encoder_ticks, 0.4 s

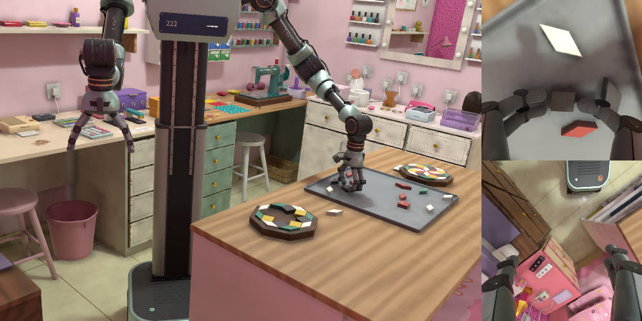R joints 29 7 85 7 -114 -91, 553 -282 241, 0 0 -100, 0 100 0, 126, tips 0 -75 146, 12 74 147, -12 74 147. L joints -7 42 66 47 -66 -11, 335 555 15, 0 0 -100, -99 -11 0, 41, tips 0 29 129, 12 -28 131, -12 -28 131. Torso joints 931. Base. Camera 1734 -225 629, -91 24 -33, 23 97 8
2376,2126,3016,2122,752,1016,126,0,-75,146,12,74,147,-12,74,147,1972,2522,2797,2578,1301,1919,41,0,29,129,12,-28,131,-12,-28,131,931,0,0,2048

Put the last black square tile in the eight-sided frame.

2376,2126,3015,2123,752,1016,126,0,-75,146,12,74,147,-12,74,147,1971,2521,2797,2575,1302,1920,35,0,24,130,12,-24,131,-12,-24,131,931,0,0,2048
